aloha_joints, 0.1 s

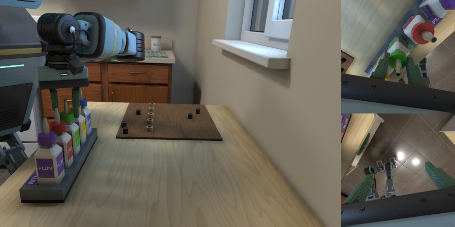R joints 154 62 -79 124 -56 112 -110, 358 -279 1041, 0 0 -100, 0 -100 0, 110. L joints 131 20 -81 102 99 -100 -122, 467 45 922, 0 0 -100, -42 -91 0, 35. Torso joints 292. Base. Camera 1062 -317 1153, -56 76 -32, 80 60 4
[2.294, 0.356, -1.407, 1.784, 1.729, -1.749, -2.127, 0.32, 2.681, 1.086, -1.372, 2.162, -0.976, 1.948, -1.925, 1.00, 0.292, 0.000, 0.000, 0.000]

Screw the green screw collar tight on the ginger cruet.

[2.290, 0.362, -1.405, 1.789, 1.728, -1.743, -2.127, 0.43, 2.681, 1.086, -1.372, 2.161, -0.976, 1.948, -1.924, 1.00, 0.292, 0.000, 0.000, 0.000]
